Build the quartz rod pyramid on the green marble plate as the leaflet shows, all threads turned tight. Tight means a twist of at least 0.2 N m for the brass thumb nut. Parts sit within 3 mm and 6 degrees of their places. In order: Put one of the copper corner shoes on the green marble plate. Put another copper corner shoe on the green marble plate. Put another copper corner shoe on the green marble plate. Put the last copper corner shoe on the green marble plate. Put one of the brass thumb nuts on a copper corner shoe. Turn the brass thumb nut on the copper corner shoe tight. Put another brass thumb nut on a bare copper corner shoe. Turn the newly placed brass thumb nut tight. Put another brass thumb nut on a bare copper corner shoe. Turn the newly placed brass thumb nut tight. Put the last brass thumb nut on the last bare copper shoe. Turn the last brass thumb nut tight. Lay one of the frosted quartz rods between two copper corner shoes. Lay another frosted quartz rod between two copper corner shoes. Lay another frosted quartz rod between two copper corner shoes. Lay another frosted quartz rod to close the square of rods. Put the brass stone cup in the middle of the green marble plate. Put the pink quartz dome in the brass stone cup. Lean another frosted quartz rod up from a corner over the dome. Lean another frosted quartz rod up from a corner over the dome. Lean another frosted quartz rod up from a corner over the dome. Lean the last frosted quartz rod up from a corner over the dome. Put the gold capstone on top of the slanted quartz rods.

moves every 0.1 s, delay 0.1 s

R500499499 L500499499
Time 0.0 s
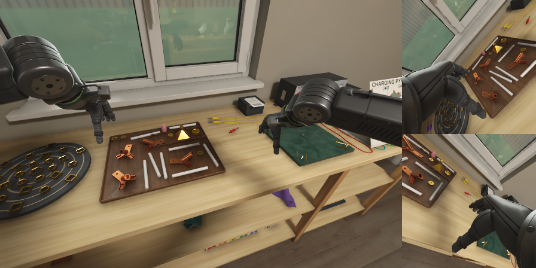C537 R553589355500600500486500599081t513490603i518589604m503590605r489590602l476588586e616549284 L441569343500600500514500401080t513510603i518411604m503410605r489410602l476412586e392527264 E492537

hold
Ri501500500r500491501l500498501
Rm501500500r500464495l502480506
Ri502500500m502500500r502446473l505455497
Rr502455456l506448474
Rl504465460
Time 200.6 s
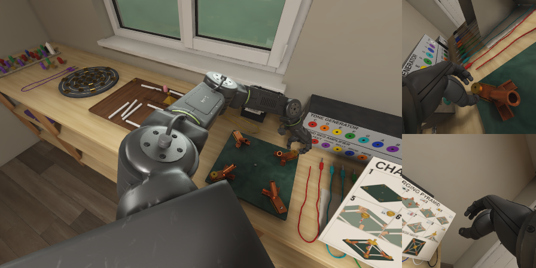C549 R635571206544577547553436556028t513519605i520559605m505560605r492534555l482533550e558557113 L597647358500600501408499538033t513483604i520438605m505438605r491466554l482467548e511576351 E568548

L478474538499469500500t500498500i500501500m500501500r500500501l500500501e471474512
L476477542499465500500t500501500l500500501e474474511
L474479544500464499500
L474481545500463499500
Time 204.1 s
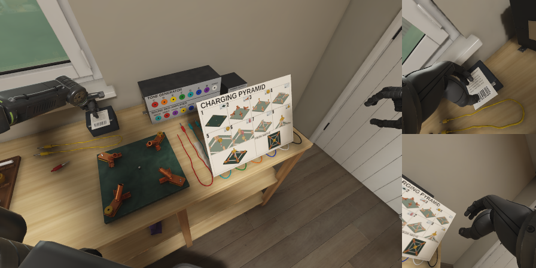C549 R596570328485577563483436575028t513519605i520559605m505560605r492534555l482533550e631557212 L385628385500600500547501412031t513482604i520439605m505439605r491466556l482467550e391560293 E512548

hold
hold
hold
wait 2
B499501500
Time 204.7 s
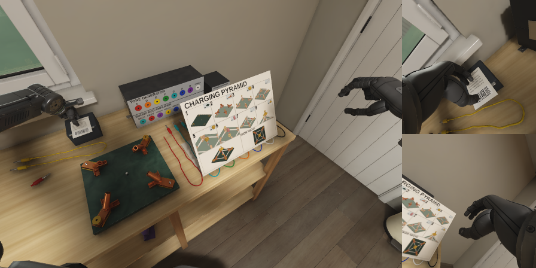C549 R589570333481577561478436573028t513519605i520559605m505560605r492534555l482533550e632557220 L376628378499600500552501415031t513482604i520439605m505439605r491466556l482467550e388560285 E508548

B497504500
B493509500
B488514500
B484518500
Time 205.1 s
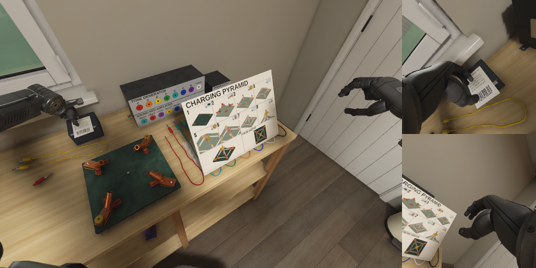C549 R589570333481577561478436573028t513519605i520559605m505560605r492534555l482533550e631557220 L375628377499600500552501415031t513482604i520439605m505439605r491466556l482467550e387560285 E508548

B481522500
B477527500
B473531500
B470535499
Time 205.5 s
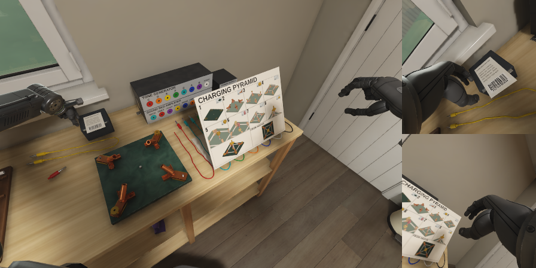C549 R589570333481577561478436573028t513519605i520559605m505560605r492534555l482533550e633557221 L375628377499600500552501415031t513482604i520439605m505439605r491466556l482467550e389560286 E508548

B467538499
B464542500
B461545500
B459548500
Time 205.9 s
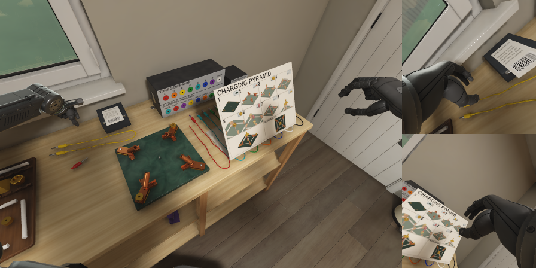C549 R589570333481577561478436573028t513519605i520559605m505560605r492534555l482533550e634557222 L375628377499600500552501415031t513482604i520439605m505439605r491466556l482467550e390560287 E508548

B457551500
B455553500
B454555499
B452556499
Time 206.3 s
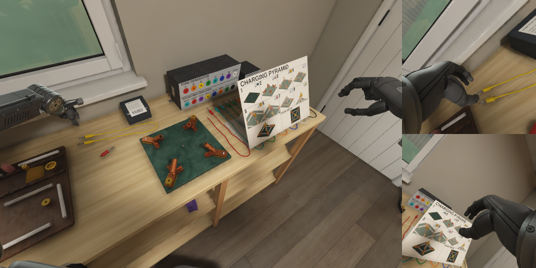C549 R589570333481577561478436573028t513519605i520559605m505560605r492534555l482533550e635557222 L376628378499600500552501415031t513482604i520439605m505439605r491466556l482467550e391560287 E508548

B451557500
B450558500
B450558500
B450558499
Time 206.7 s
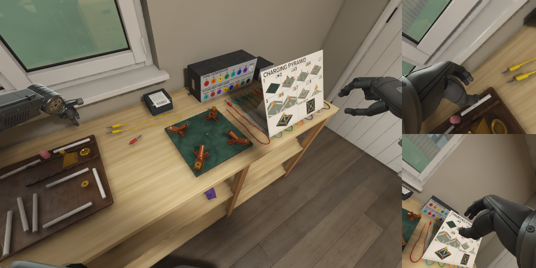C549 R589570333481577562478436573028t513519605i520559605m505560605r492534555l482533550e635557223 L376628378499600500552501415031t513482604i520439605m505439605r491466556l482467550e391560288 E508548

B451558500
B451558500
B452556500
B453554499
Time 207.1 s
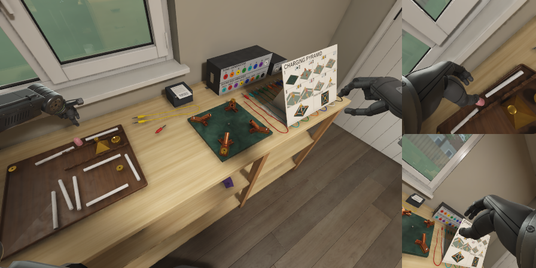C549 R589570333481577561478436573028t513519605i520559605m505560605r492534555l482533550e635557223 L376628378500600500552501415031t513482604i520439605m505439605r491466556l482467550e391560288 E508548

B455552499
B457550500
B460548500
B462545500
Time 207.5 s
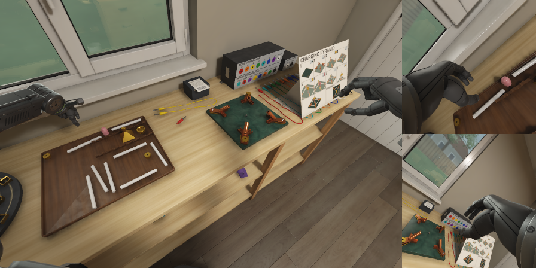C549 R589570333481577562478436573028t513519605i520559605m505560605r492534555l482533550e635557223 L376628378500600500552501415031t513482604i520439605m505439605r491466556l482467550e391561288 E508548

B465542499
B467538500
B470534500
B474530500
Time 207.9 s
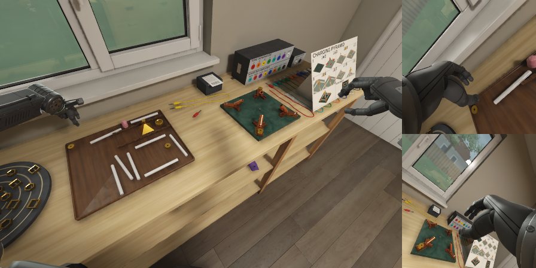C549 R589570333481577561478436573028t513519605i520559605m505560605r492534555l482533550e634557222 L376628378500600500552500415031t513482604i520439605m505439605r491466556l482467550e390561287 E508548

B478527499
B481522500
B485517500
B489513500
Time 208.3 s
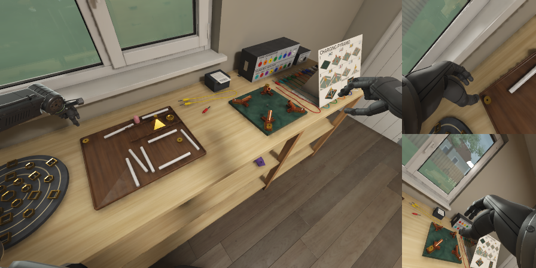C549 R589570334481577561478436573028t513519605i520559605m505560605r492534555l482533550e633557221 L376628378500600500552500415031t513482604i520439605m505439605r491466556l482467550e390561287 E508548

B493509500
hold
hold
hold
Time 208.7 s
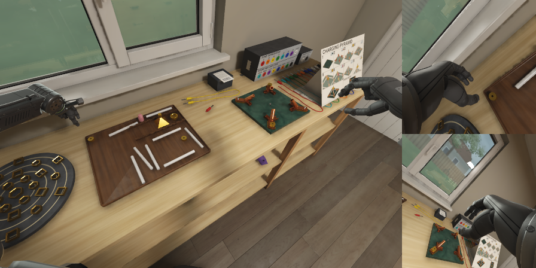C549 R589570334481577561478436573028t513519605i520559605m505560605r492534555l482533550e632557221 L376628378500600500552501415031t513482604i520439605m505439605r491466556l482467550e388561286 E508548

hold
hold
hold
hold
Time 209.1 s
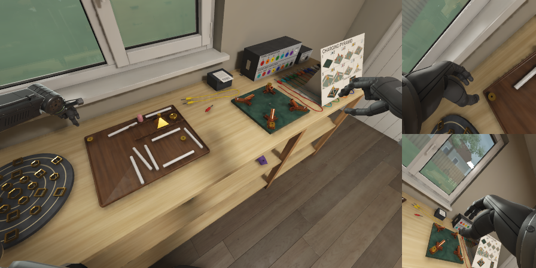C549 R589570333481577561478436573028t513519605i520559605m505560605r492534555l482533550e632557220 L376628378499600500552501415031t513482604i520439605m505439605r491466556l482467550e388560285 E508548

hold
hold
L500506499
L500515499
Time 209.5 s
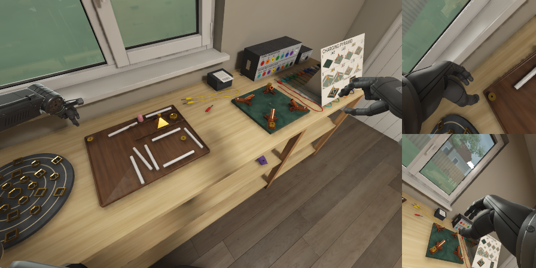C549 R589570333481577561478436573028t513519605i520559605m505560605r492534555l482533550e632557220 L376628378499600500552501415031t513482604i520439605m505439605r491466556l482467550e388560285 E508548

L500529499
L500540499
L501542499500499499500
L501538499
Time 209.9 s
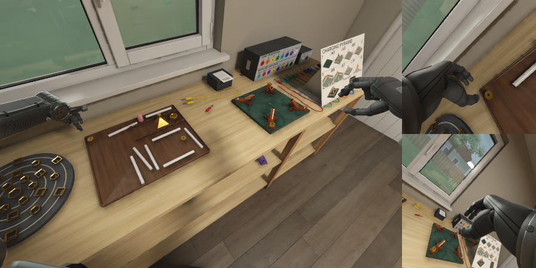C549 R589570333481577561478436573028t513519605i520559605m505560605r492534555l482533550e632557221 L376637378500600500552500415031t513482604i520439605m505439605r491466556l482467550e389563287 E508548

L501528499
L500519498
hold
hold
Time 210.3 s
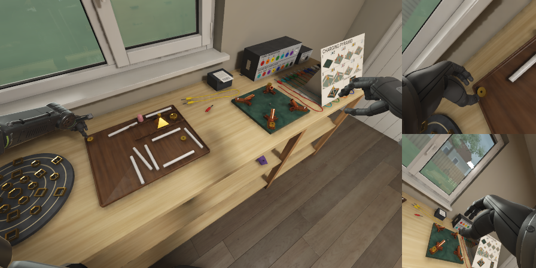C549 R589570333481577561478436573028t513519605i520559605m505560605r492534555l482533550e632557220 L376646378500600500553500415031t513482604i520439605m505439605r491466556l482467550e392568290 E508548

hold
hold
L500508500
L501517500500500501500
L501524500
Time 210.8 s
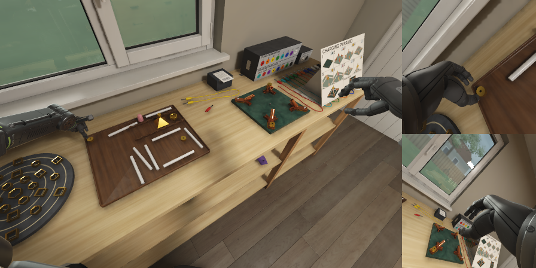C549 R589570333481577561478436573028t513519605i520559605m505560605r492534555l482533550e632557220 L376647378500600500553500415031t513482604i520439605m505439605r491466556l482467550e393569291 E508548

L501526500
L500523499
L501518499t500498500i500502500m500502500
L500511499t500496500i500504500m500505500
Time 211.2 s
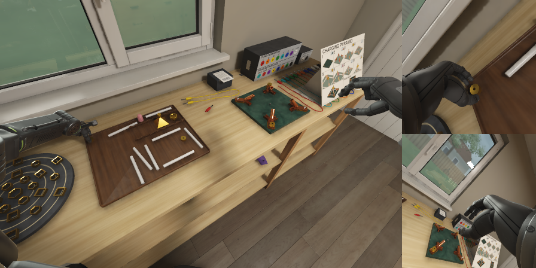C549 R589570333481577561478436573028t513519605i520559605m505560605r492534555l482533550e632557220 L376655378500600500553500415031t513482604i520439605m505439605r491466556l482467550e396574293 E508548

L500506499i500504500
L500502499t500496500i500504500m500505500
Lt500497500i500504500m500505500
Lt500497500i500504500m500505500
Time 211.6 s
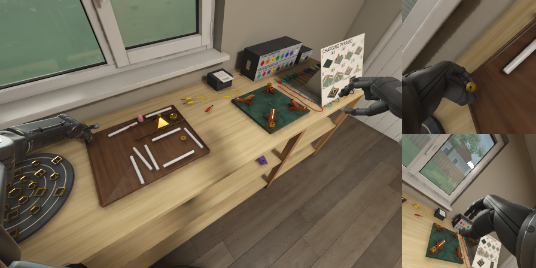C549 R589570333481577561478436573028t513519605i520559605m505560605r492534555l482533550e632557220 L376658378500600500553500415022t513479604i520443605m505444605r491466556l482467550e397576294 E508548

Lt499501500i500505500m501500500
Lt500496499i499501500m500501499
Lt500491498i499502499m500503498r500500498l500500498
Lt502485496i499503498m499506497l501500498
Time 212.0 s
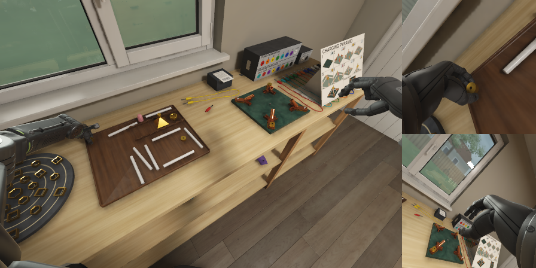C549 R589570333481577561478436573028t513519605i520559605m505560605r492534555l482533550e632557220 L376658378500600500553500415020t512479604i520445606m505446605r491466556l482467550e397576294 E508548

Li499505498m500506498r500500497
Li499506499l501499498
Lt501488497i499507499m500506498r500500498
Lr500500498l500500498
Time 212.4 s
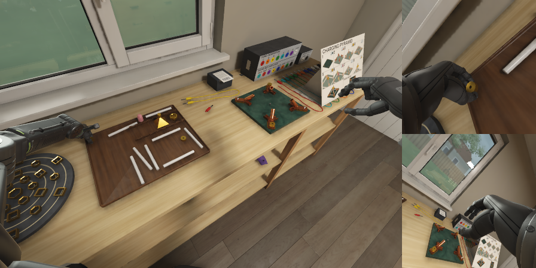C549 R589570333481577561478436573028t513519605i520559605m505560605r492534555l482533550e632557220 L376658378500600500553500415018t513476604i520444605m505446605r491466553l483467548e397576294 E508548

L501499499i499507498r500500498l500500498
hold
Lr500500498l500500498
hold
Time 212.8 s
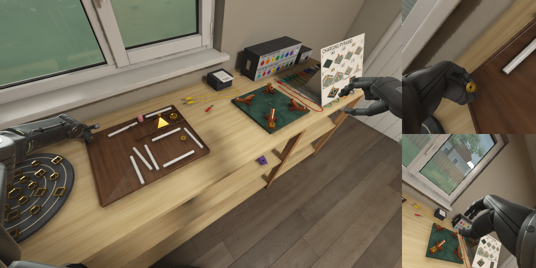C549 R589570333481577561478436573028t513519605i520559605m505560605r492534555l482533550e632557220 L376658378500600500553500415018t513477604i520445605m505447605r492466551l482467546e397576294 E508548

hold
L500492498r500499498l500499499e498493501
L503485498
L513479498500501500500
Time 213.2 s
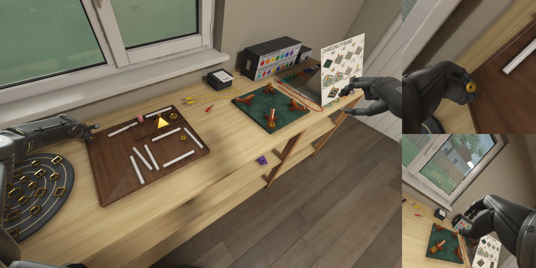C549 R589570333481577561478436573028t513519605i520559605m505560605r492534555l482533550e632557220 L376657378500600500553500415018t513477604i520445605m505447605r492466549l482466544e397575294 E508548

L528477498
L546478498500503500500r500499499l500499499
L560480497500503500500
L569483497500504500500
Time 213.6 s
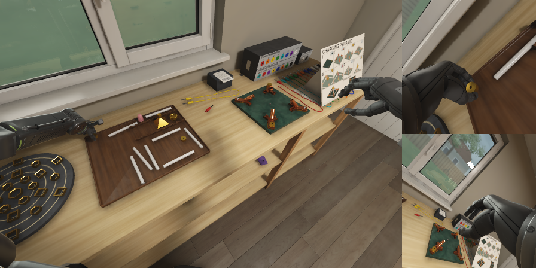C549 R589570333481577561478436573028t513519605i520559605m505560605r492534555l482533550e632557220 L387651378499600500551500414018t513477604i520445605m505447605r492464548l481465543e394569292 E508548

L573485497500504500500e505489507
L575488497500504499500
L575490496500504499500
L575491496
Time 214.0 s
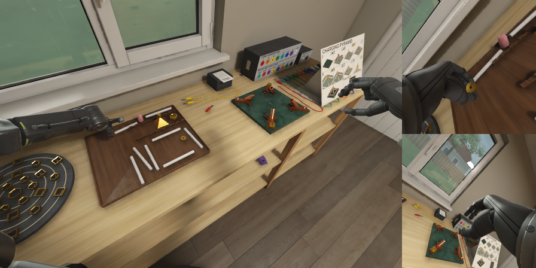C549 R589570333481577561478436573028t513519605i520559605m505560605r492534555l482533550e632557220 L407647377499600500548500412018t513477604i520445605m505447605r492464547l481465543e395567293 E508548

L575492496500504500500
L575493497500504500500e525500522
L575494497500504500500e530500525
L575494497500504500500e534500526
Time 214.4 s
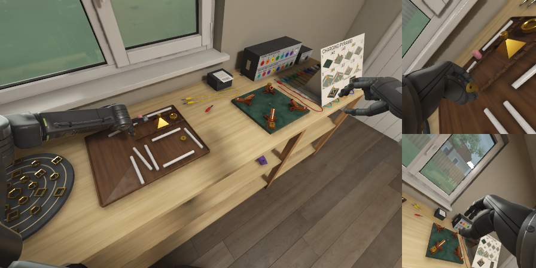C549 R589570333481577561478436573028t513519605i520559605m505560605r492534555l482533550e632557220 L430645376499600500545500411018t513477604i520445605m505447605r492464547l481465543e400567299 E508548

L575495496500504500500e536502525
L575496496500504499500e540503525
L574497496500504499500
L569498496
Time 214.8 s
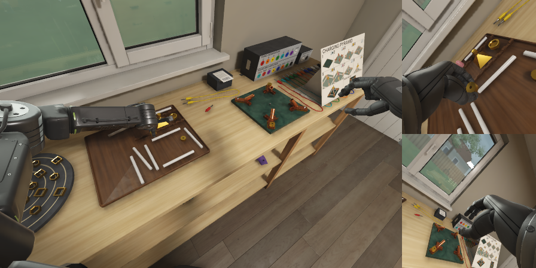C549 R589570333481577561478436573028t513519605i520559605m505560605r492534555l482533550e631557220 L453643376499600500541500409018t513477604i520445605m505447605r492464547l481465543e410567306 E508548

L562499496500503500500
L551500497
L540501498500502500500
L528502498e524503508
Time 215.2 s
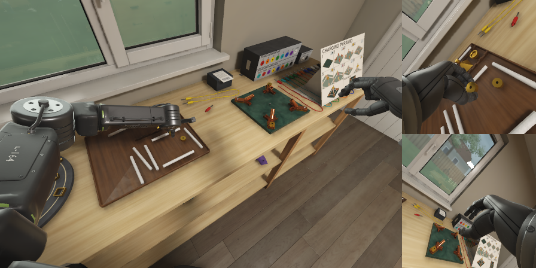C549 R589570333481577561478436573028t513519605i520559605m505560605r492534555l482533550e631557220 L472643375499600500539500408018t513477604i520445605m505447605r492464547l481465543e423569312 E508548

L518503498500501499500
L509502498
hold
hold
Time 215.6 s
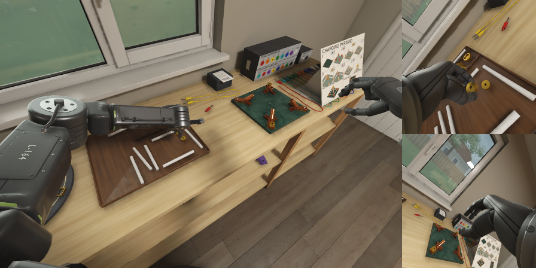C549 R589570333481577561478436573028t513519605i520559605m505560605r492534555l482533550e631557220 L478644375500600500538500407018t513477604i520445605m505447605r492464547l481465543e428570314 E508548

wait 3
L499500500
L498500500
hold
hold
B500499500
B504495503
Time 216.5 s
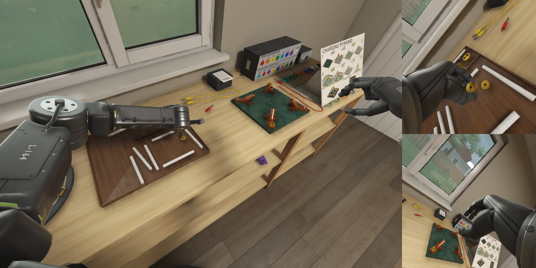C549 R589570333481577561478436573028t513519605i520559605m505560605r492534555l482533550e631557220 L478644375500600500538500407018t513477604i520445605m505447605r492464547l481465543e429570314 E508548

B510486508
B518476514
B525467519
B532459524
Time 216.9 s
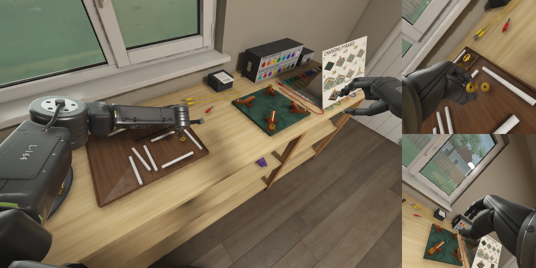C549 R590569334481576562478436573028t513519605i520559605m505560605r492534555l482533550e633557222 L479644376500600500538500407018t513477604i520445605m505447605r492464547l481465543e431570315 E508548

B536453528
Lt500487497m500505499 B539449530
B541448531
B541447531
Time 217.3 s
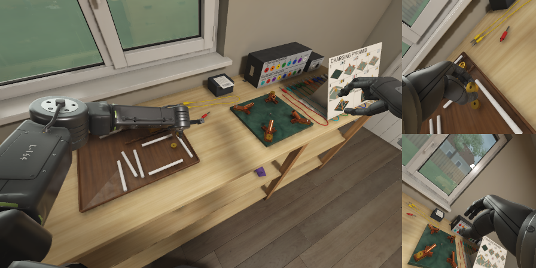C549 R589570333481577561478436573028t513519605i520559605m505560605r492534555l482533550e631557221 L478645375500600500538500407018t513477604i520445605m505447605r492464547l481465543e429570314 E508548

B539449530
B536453528
B532459524
B526467520
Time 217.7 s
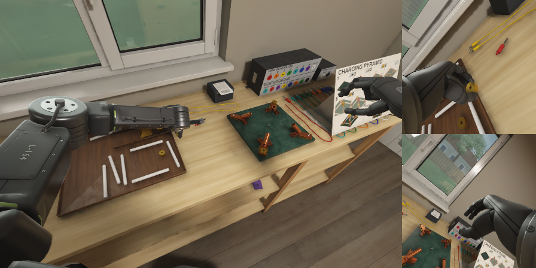C549 R589570333481577561478436573028t513519605i520559605m505560605r492534555l482533550e630557220 L478645375500600500538500407018t512476604i520445605m505446606r492464547l481465543e428570314 E508548

B518475515
B511485509
B505493504
B504492504
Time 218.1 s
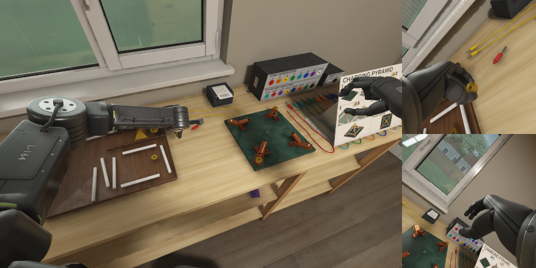C549 R588570333481577561478436573028t513519605i520559605m505560605r492534555l482533550e630557219 L477645374500600500538500407018t512476604i520445605m505446606r492464547l481465543e427570313 E508548

L498499499 B507483509
Lt502488496m500506497 B513471515
B519460520
B524451525
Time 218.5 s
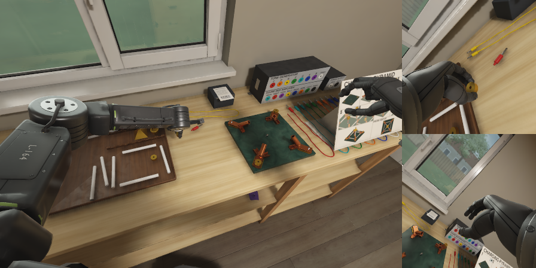C549 R590569333482576562478436573028t513519605i520559605m505560605r492534555l482533550e634557221 L479644375501600500538500407018t512476604i520445605m505446606r492464547l481465543e431570315 E508548

B527445529
B528442531
B529440531
B529441531
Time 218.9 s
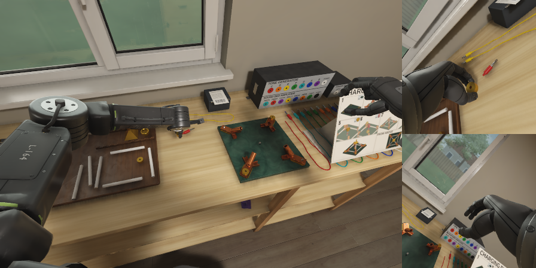C549 R589570333481577561478436573028t513519605i520559605m505560605r492534555l482533550e634557223 L478645375500600500538500407018t512477604i520445605m506447605r492464547l481465543e431570314 E508548

B528443530
B525448528
B522455524
B518464519
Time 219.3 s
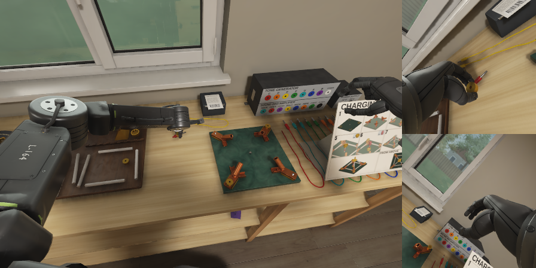C549 R589570333481577561478436573028t513519605i520559605m505560605r492534555l482533550e630557220 L478644375500600500538500407018t512477604i520445605m506447605r492464547l481465543e428570314 E508548

B512474513
B507485507
Lt503488497 B503493504
B502491504
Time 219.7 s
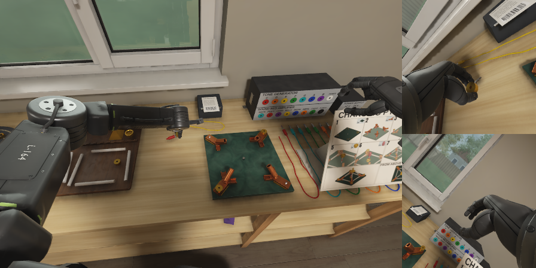C549 R588570333481577561478436573028t513519605i520559605m505560605r492534555l482533550e630557220 L477644374500600500538500407018t512477604i520445605m506447605r492464547l481465543e427570313 E508548

B503482509
B507470514
B510460519
B512451522
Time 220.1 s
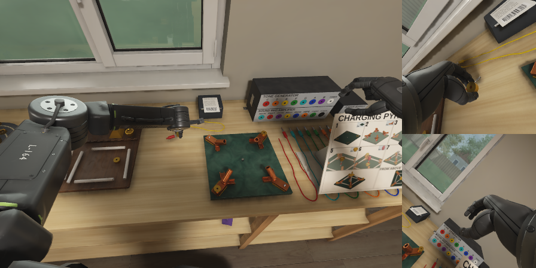C549 R590569333481577562478436573028t513519605i520559605m505560605r492534555l482533550e634557221 L479644375501600500538500407018t514477604i520445605m506447605r492464547l481465543e431570315 E508548

B513445525
B514441528
Lt500487497m499505499 B515439529
B516439529
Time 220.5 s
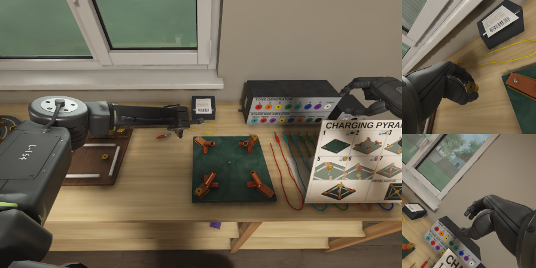C549 R589570333481577561478436573028t513519605i520559605m505560605r492534555l482533550e631557220 L478644375500600500538500407018t514477604i520445605m506447605r492464547l481465543e429570314 E508548

B516440528
B514443527
B512448524
B511456521
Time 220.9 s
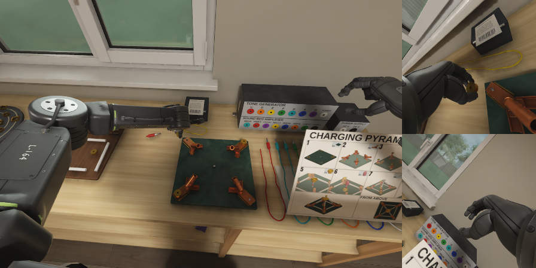C549 R589570333481577561478436573028t513519605i520559605m505560605r492534555l482533550e631557220 L478645375500600500538500407018t513476604i520445605m505447606r492464547l481465543e428570314 E508548

B509465517
B506474512
B503485507
hold
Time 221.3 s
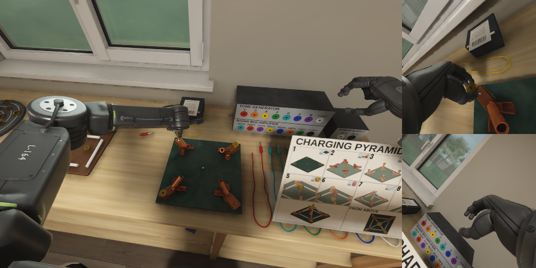C549 R588570333481577561478436573028t513519605i520559605m505560605r492534555l482533550e631557220 L477645375500600500538500407018t513476604i520445605m505447606r492464547l481465543e427570313 E508548

hold
hold
hold
hold
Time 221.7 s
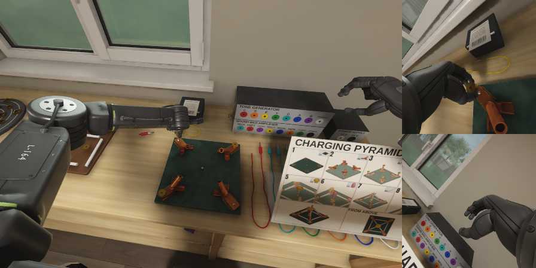C549 R589570333481577562478436573028t513519605i520559605m505560605r492534555l482533550e632557220 L478644375500600500538500407018t513476604i520445605m505447606r492464547l481465543e429570314 E508548

hold
hold
hold
hold
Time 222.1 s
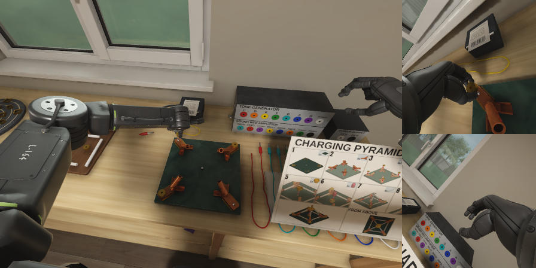C549 R589570333481577561478436573028t513519605i520559605m505560605r492534555l482533550e631557220 L478644375500600500538500407018t513476604i520445605m505447606r492464547l481465543e428570314 E508548

hold
hold
L497505498
L495511497
